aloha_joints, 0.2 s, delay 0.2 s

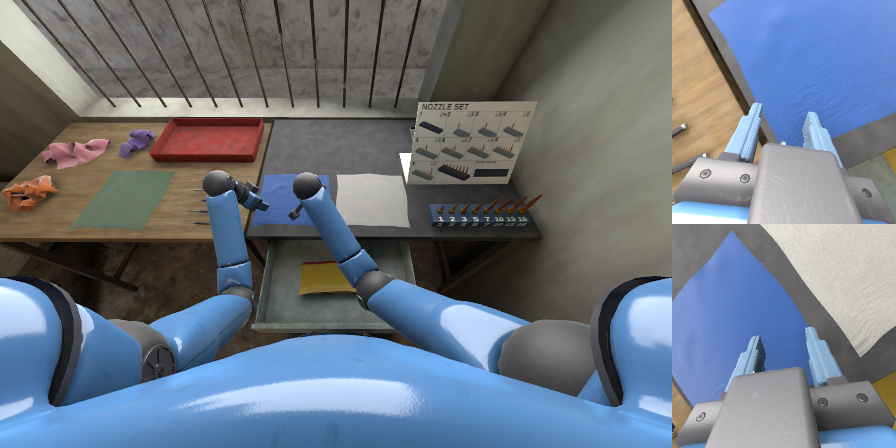R joints -35 29 86 -19 -93 63, 601 61 897, 46 -7 -89, -49 -85 -19, 50. L joints 13 17 103 14 -98 -48, 599 280 895, 42 -15 -90, -61 -78 -16, 50. Torso joints 636. Base. Head 0 58. Camera 99 0 1547, 53 0 -85, 0 -100 0
[0.224, 0.305, 1.802, 0.240, -1.706, -0.845, 0.54, -0.610, 0.498, 1.494, -0.325, -1.627, 1.099, 0.53, 0.636, 0.000, 0.000, 0.000, 0.000, 1.013]

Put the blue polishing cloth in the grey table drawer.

[0.205, 0.419, 1.670, 0.208, -1.808, -1.064, 0.54, -0.569, 0.608, 1.347, -0.268, -1.705, 1.328, 0.53, 0.636, 0.000, 0.000, 0.000, 0.000, 1.013]
